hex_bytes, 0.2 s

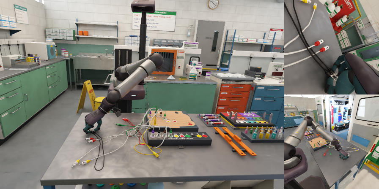R -261 508 858, -22 96 18, -73 -4 -69, 9, tips 18 30 106, 18 63 108, 6 45 63, -10 41 57, -21 40 52. Base. Camera 506, 1 30 95, 100 -5 0

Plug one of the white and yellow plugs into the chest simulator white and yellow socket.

65F78887283C7E48BBFFF7F37FE7FB8008008008008008007F68127F3800800800800800800
